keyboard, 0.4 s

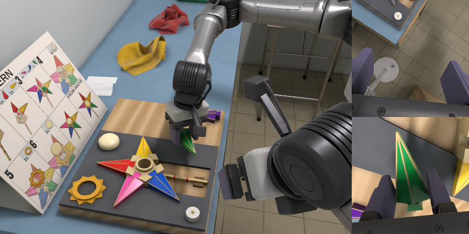R 21 615 678, -8 100 -4, -90 -9 -42, 44. L 118 364 315, -12 82 56, 98 0 22, 94. Base. Camera 713, 0 63 77, 100 0 0

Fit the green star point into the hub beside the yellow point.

R> a15 s19 k1 q32 j1 x10
